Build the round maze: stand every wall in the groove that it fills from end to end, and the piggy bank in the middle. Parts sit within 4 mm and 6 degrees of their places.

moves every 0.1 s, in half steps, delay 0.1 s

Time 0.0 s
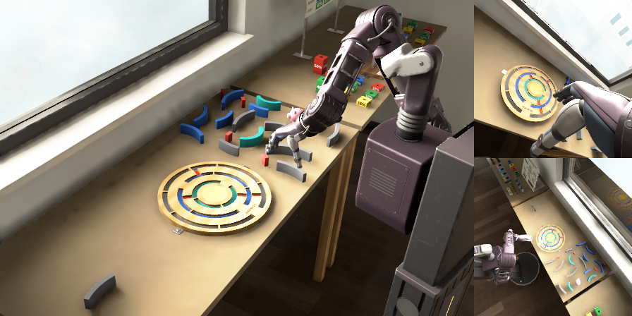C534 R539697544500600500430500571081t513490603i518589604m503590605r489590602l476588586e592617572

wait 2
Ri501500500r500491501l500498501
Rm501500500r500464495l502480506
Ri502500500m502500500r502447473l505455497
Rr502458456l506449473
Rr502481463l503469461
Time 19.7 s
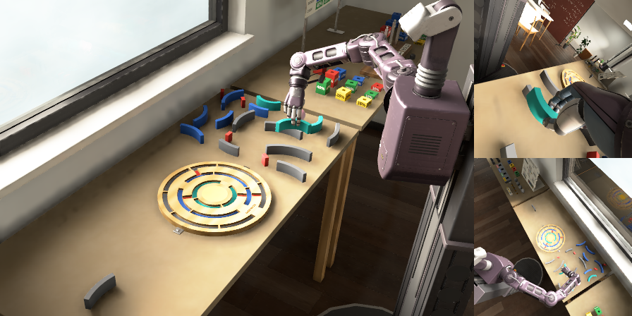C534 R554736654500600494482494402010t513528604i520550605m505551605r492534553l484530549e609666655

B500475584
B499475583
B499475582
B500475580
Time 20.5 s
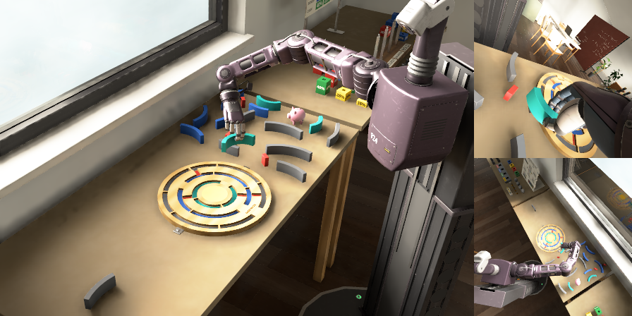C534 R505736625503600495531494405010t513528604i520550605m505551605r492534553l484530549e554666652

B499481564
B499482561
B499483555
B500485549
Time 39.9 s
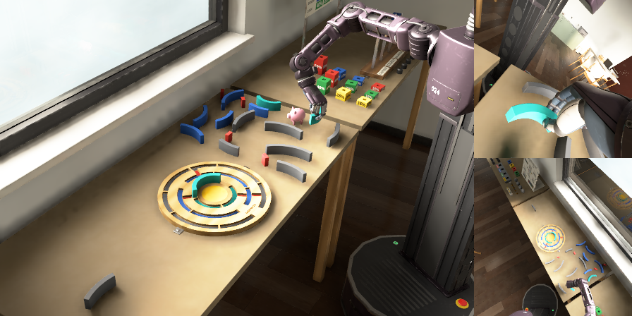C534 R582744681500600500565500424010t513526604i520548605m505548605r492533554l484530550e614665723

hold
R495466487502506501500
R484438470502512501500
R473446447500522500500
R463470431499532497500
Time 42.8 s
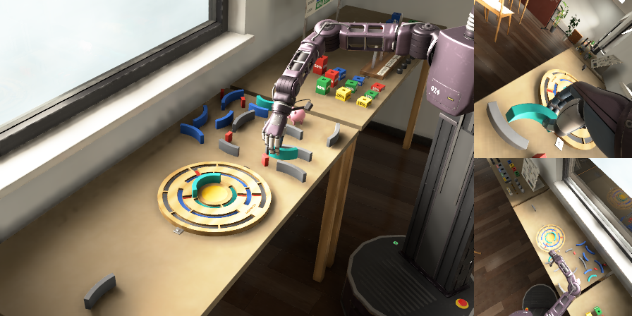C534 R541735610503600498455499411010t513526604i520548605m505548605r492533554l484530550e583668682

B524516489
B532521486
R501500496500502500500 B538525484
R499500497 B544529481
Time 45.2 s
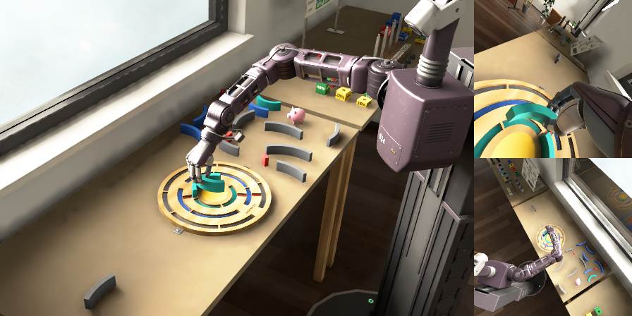C534 R483735567502600497433499425010t513526604i520548605m505548605r492533554l484530550e543668627

R493518489499498502500
R498508493
hold
hold
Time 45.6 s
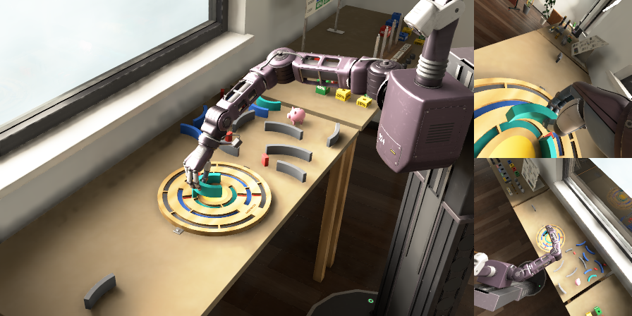C534 R482739566501600497434499425010t513526604i520548605m505548605r492533554l484530550e542670626

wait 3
R504498501
hold
R503498499
hold
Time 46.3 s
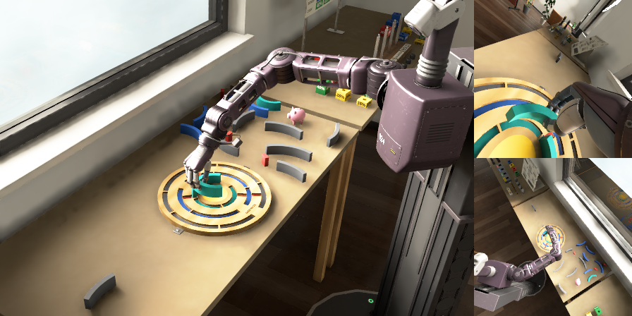C534 R482739566501600497434499425010t513526604i520548605m505548605r492533554l484530550e542670626

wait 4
R503504503503502499500
R502510507
R502512505503502499500
R502512501
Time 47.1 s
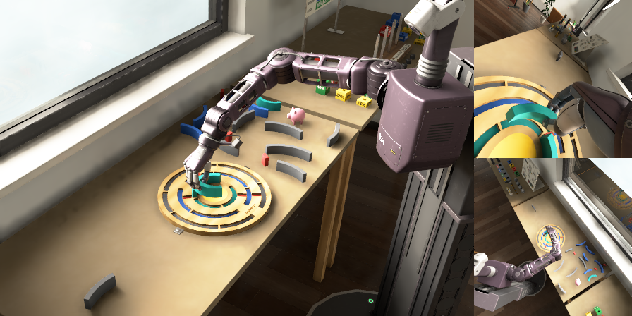C534 R482740567502600498433500425010t513526604i520548605m505548605r492533554l484530550e542671626

R503526499
R503538499
R503536499
R503524499
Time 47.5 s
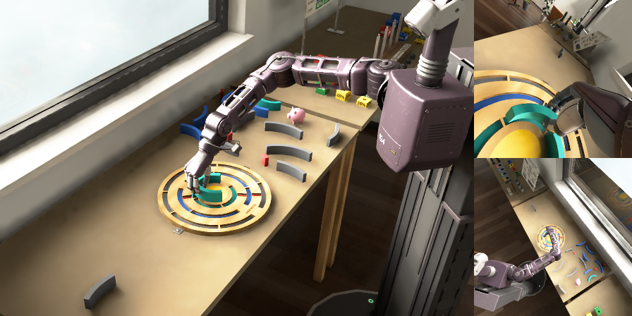C534 R482746567503600498433501426010t513526604i520548605m505548605r492533554l484530550e542674624

R503516499
R503514499
R501508498
R503506499
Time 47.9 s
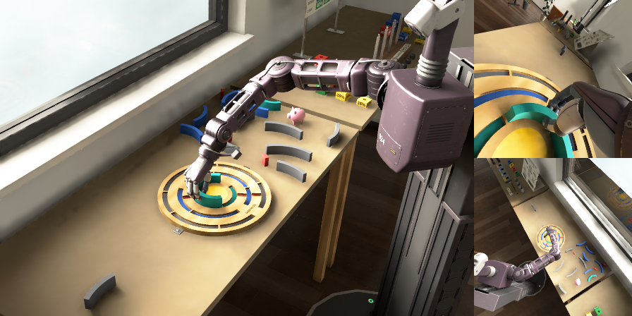C534 R482750567502600498433500426009t513527604i520548605m505548605r492533554l484530550e542676623

R503506499
hold
hold
hold
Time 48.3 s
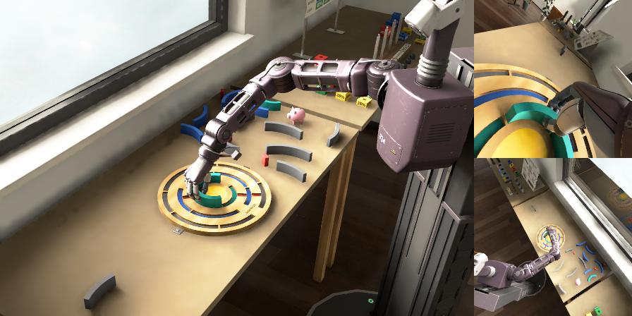C534 R482750567502600498433500426009t513527604i520548605m505549605r492533554l484530550e542676623

R504502501
R504496501499500497500
R504482501
R502470501500500500500
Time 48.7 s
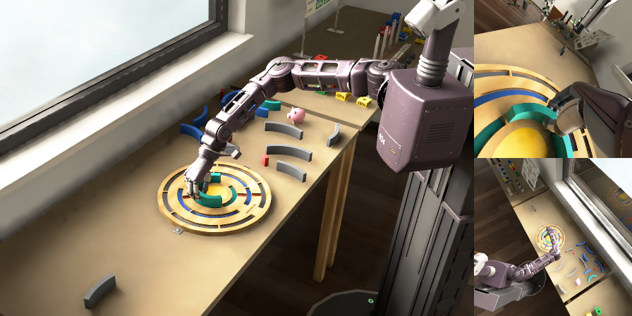C534 R482749568503600498433500426009t513527604i520548605m505549605r492533554l484530550e542676624

R503468499
R503476499
R503484497e497486501
hold
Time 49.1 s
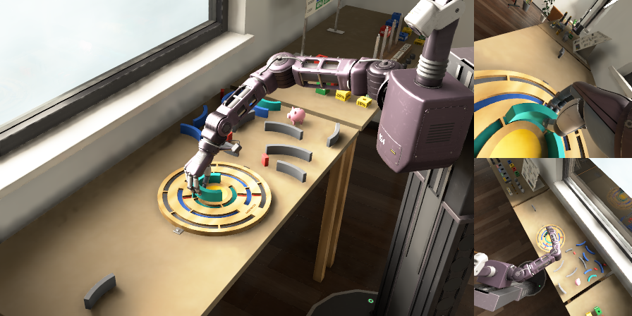C534 R482744568503600498433500426009t513527604i520548605m505549605r492533554l484530550e542672625

R501496498
hold
hold
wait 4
R503500497494500504500
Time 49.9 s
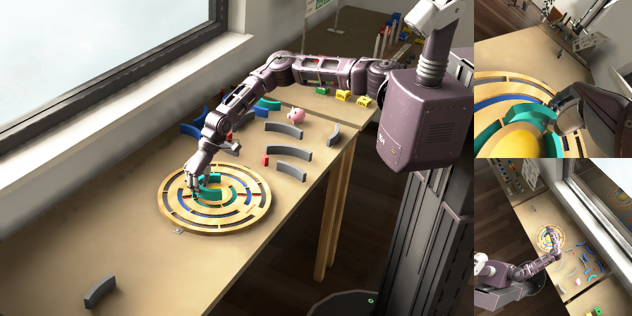C534 R482743568503600498433500426009t513527604i520548605m505549605r492533554l484530550e542672625

R503504497489500507500
R504514499
R504522499
R503524499
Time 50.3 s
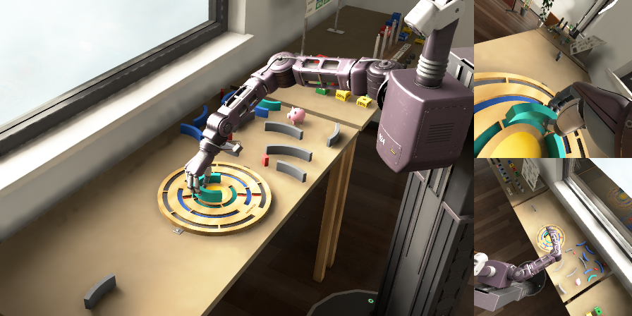C534 R482745567500600493433495426009t513527604i520548605m505549605r492533554l484530550e543675626

R503522499
R503516499
R503514499
R501508498
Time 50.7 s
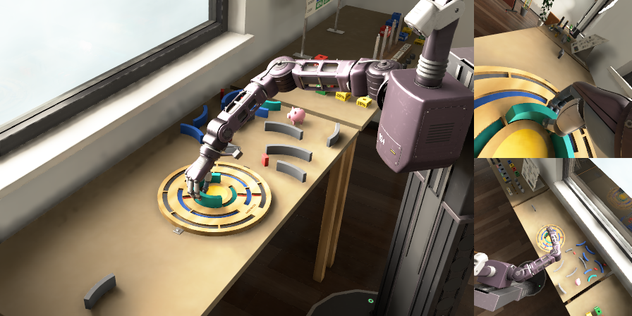C534 R482750567500600493433495426009t513527604i520548605m505549605r492533554l484530550e543677625

R501504498
hold
hold
hold
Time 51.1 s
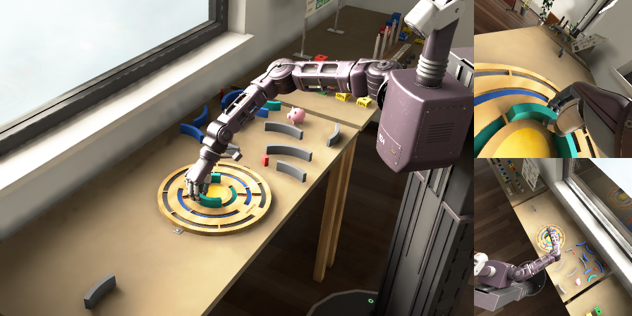C534 R482751567500600493433495426011t512525604i520549606m506549605r492533554l484530550e543678624

R503500499t500505499i499497499m500498499
Rt499500500i500499500m500499500
Rt500498500i500502500m500502500
R503494499t500496500i500504500m500504500
R503470499t500492500i500511500m500510500l500501500
R504448501i500510500m500509500r500500501l499501500
R506456513500506500500t500497500i500506500
R511476529500514500500r500500501l499501500
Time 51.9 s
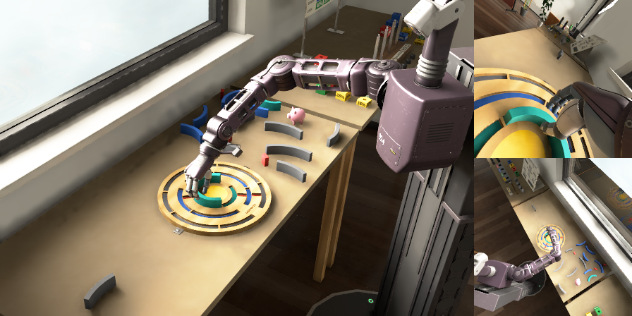C534 R482745568500600493433495426028t512518604i520559606m506558605r492533554l483531550e544674627

R516488555502524501500e524474541
R519488575502534501500l500501500e536472554
R522488587503538499500l500501500e543482556
R523486589503540499500r500500501e550490556
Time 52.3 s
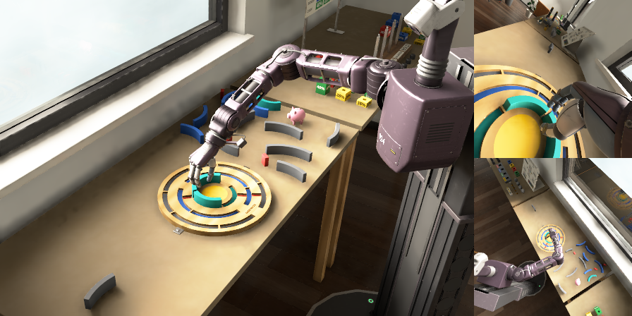C534 R485742581498600494420495440029t512518604i520559606m506560605r492534555l482532550e551669637

R522488591503540499500e553492553
R523490589503540499500
R521492589501540498500
R521494589501540498500
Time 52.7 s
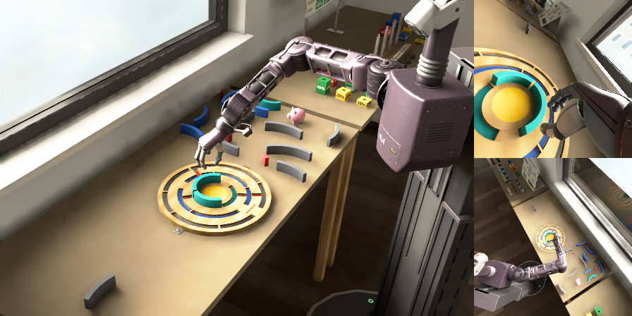C534 R489740600498600496406497466029t512518604i520559606m506560605r492533556l482532550e562668648

R520498590503540499500
R522500591503540499500
R522502591503540499500
R521502589503540499500
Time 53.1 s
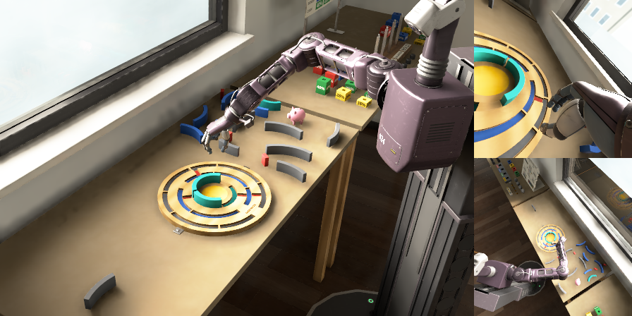C534 R494740619498600498400498494029t512518604i520559606m506560605r492533556l482532550e571667654

R519504588503540499500
R521508589503540499500
R521510589501540498500
R520510590501540498500
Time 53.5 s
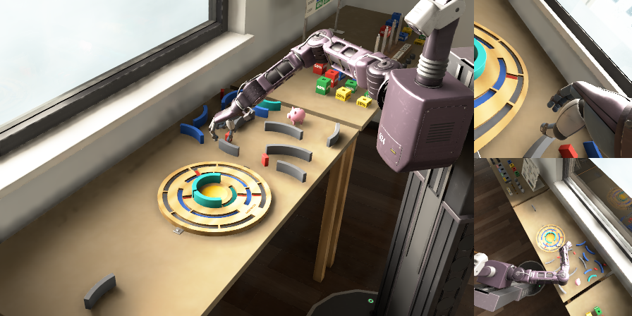C534 R498741638498600499403499523029t512518604i520559606m506560605r492533556l482532550e578666657

R519510588501540498500
R518512583503536499500
R516520561503528499500
R511524540501518498500
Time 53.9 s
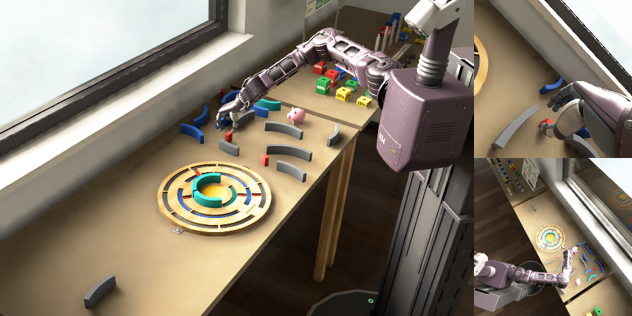C534 R502744657499600500412500548029t512518604i520559606m506560605r492533556l482532550e580666658

R505518517501508498500
R501508504
R500502500502502501500
hold
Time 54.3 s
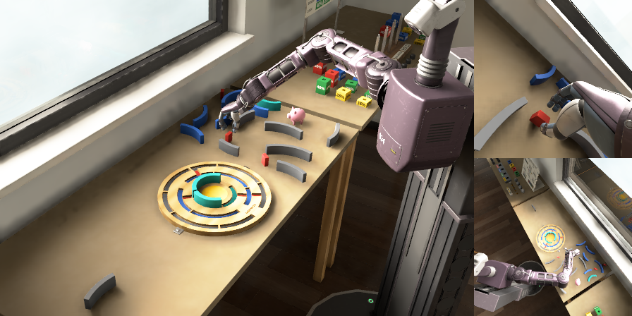C534 R503747660500600500415500553029t512518604i520559606m506560605r492533556l482532550e579667658

R503500499500500500500
hold
hold
R501498498
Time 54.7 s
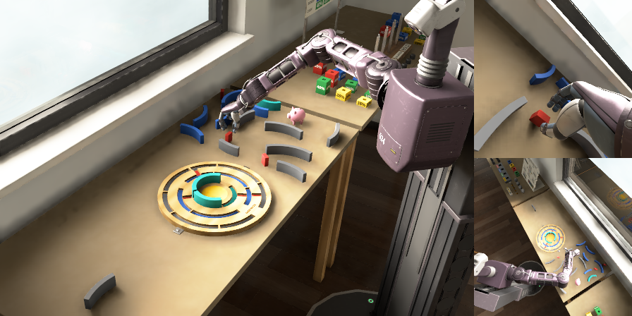C534 R503747660500600500416500554029t512518604i520559606m506560605r492533556l482532550e579667658

hold
hold
hold
R499500497
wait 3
R499518496500498500500t500505500i500494499m500496500
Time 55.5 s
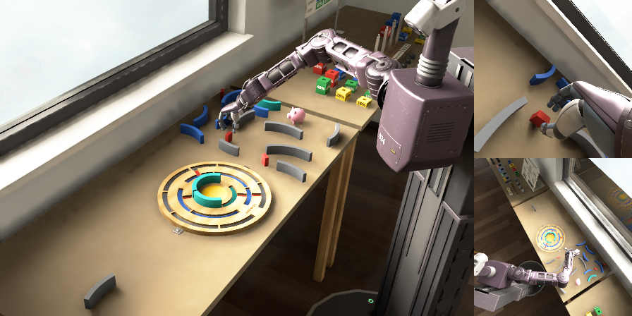C534 R503747660500600500416500554029t512518604i520559606m506560605r492533556l482532550e579667657

R498536495500496500500i500494499
R497532497i500495500m500496500
R500516500t500504500i500497500m500496500
R501506498i500496500m500496500
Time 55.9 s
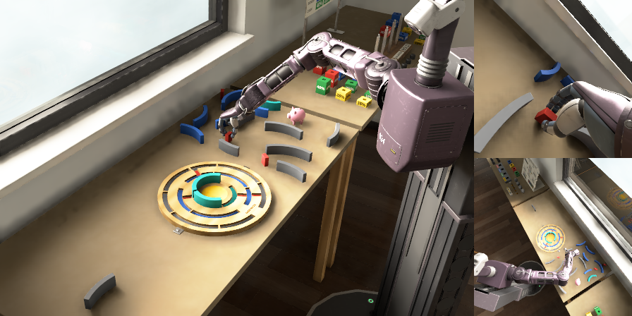C534 R502753660500600500415500552018t512524604i520553605m505555605r492533556l482532550e576669656

Rt500504500i500496500m500496500
Rt500504500i500496500m500496500
R501500498t500504500i500496500m500496500
Rt500501500i500499500m500499500
Rt501506498i499498499m500498499r500500499
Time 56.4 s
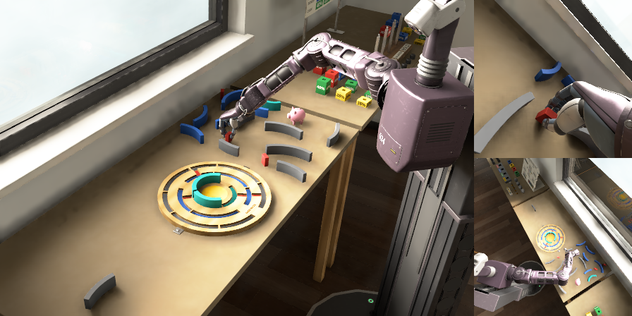C534 R502754660500600500415500552012t512526605i520550606m506550605r492533556l482532550e576669656

Rt501512496i499495498m499496498r500500498l500501498
Rl501498499
hold
Rl501498500
Rl501499500
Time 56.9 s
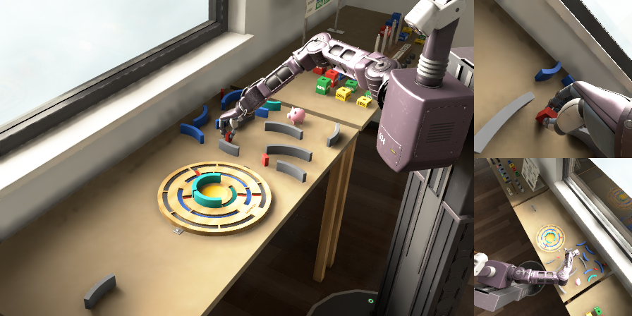C534 R502754660500600500415500552010t512528604i520550605m505550605r492533554l484530549e576669656

Rl501499501
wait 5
R501498498
R503494499
R503488499
R501478498
R501460498
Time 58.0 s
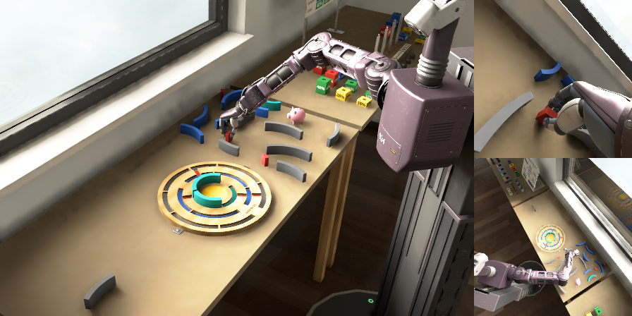C534 R502752660500600500415500552010t512528604i520550605m505550605r492533554l484530549e577668656

R501448498
R501462498
hold
hold
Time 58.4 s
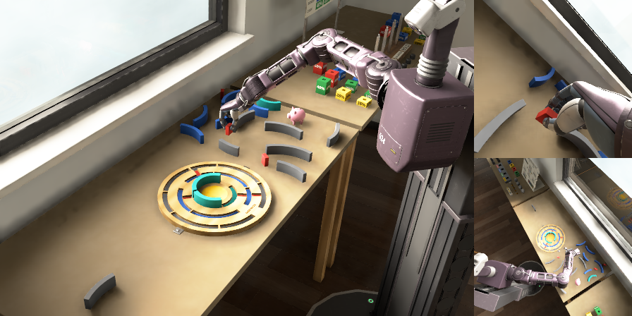C534 R502744660500600500415500552010t512528604i520550605m505550605r492533554l484530549e580666658

hold
hold
R497468486499494502500
R491440473501486503500
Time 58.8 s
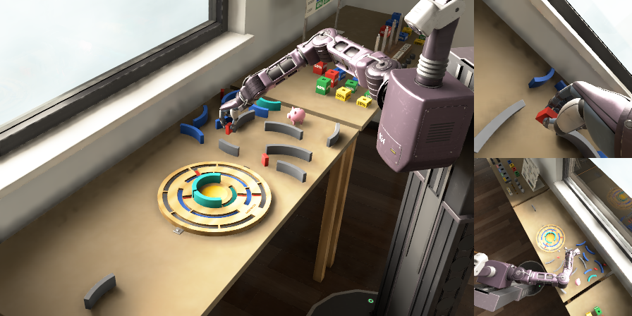C534 R502744660500600500415500552010t512528604i520550605m505550605r492533554l484530549e581665658

R484446458502478501500
R476472442500470500500
R469486433500464500500
R467490433499462502500
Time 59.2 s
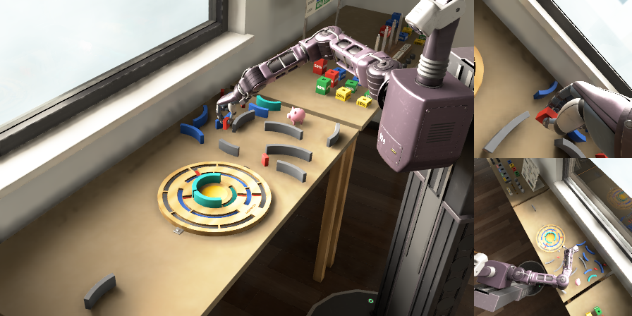C534 R498735650499600500407499536010t512528604i520550605m505550605r492533554l484530549e580665658

R471492434499464502500
R472494432499464502500
R472496432500464500500
R471498434500464500500
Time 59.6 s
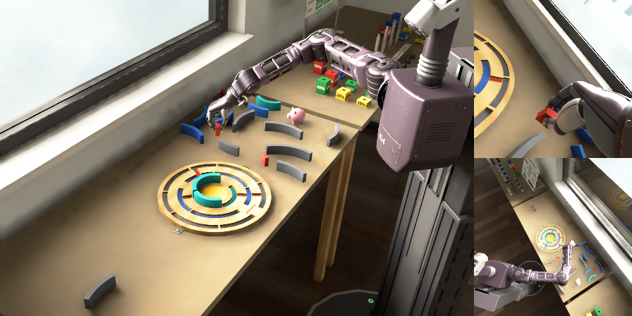C534 R491734637498600500400498510010t512528604i520550605m505550605r492533554l484530549e574666655

R469500433499464502500
R470504431499462502500
R472506432497462501500
R471508434499464502500
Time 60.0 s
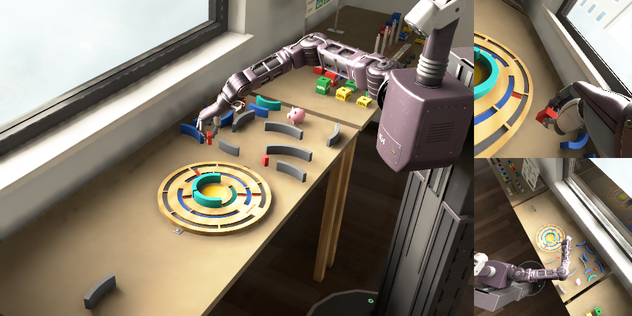C534 R485734623498600499402498483010t512528604i520550605m505550605r492533554l484530549e566669650

R471508434499464502500e455506466
R474510437500466500500
R481508453499474502500
R489508471499484502500
